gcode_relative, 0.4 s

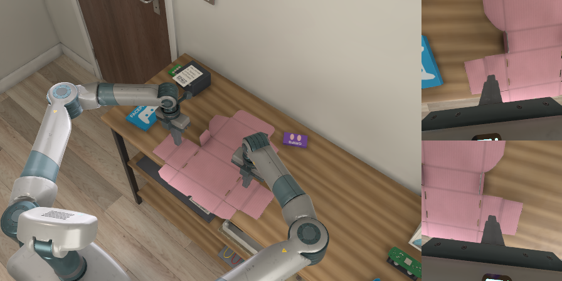R 663 -115 67, 1 7 -100, -1 -100 -7, 0. L 665 205 65, 1 -7 -100, -1 -100 7, 0. Base. Camera -5 -458 1362, 47 35 -81, 59 -81 -1

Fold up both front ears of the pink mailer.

T1 G91 G1 X-74.1 Y-20.2 Z-27.6 A-2.9 B-0.2 C0.0 S0.0
T2 G91 G1 X-74.0 Y21.0 Z-28.5 A2.8 B0.2 C0.1 S0.0
